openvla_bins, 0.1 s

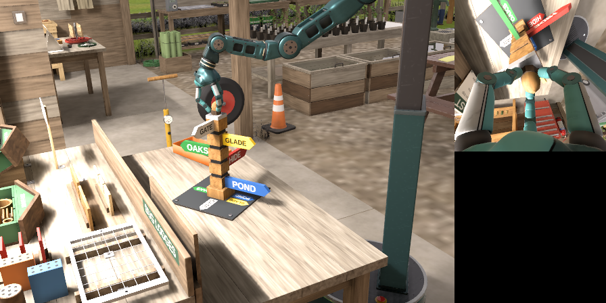R -46 -169 1789, 25 92 29, 97 -22 -14, 33, tips 0 -24 153, 21 12 152, -23 13 152. Base. Camera 892, -5 -93 -38

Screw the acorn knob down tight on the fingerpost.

128 128 128 130 156 139 25 128 134 125 121 124 124 135 124 124 128 128 128
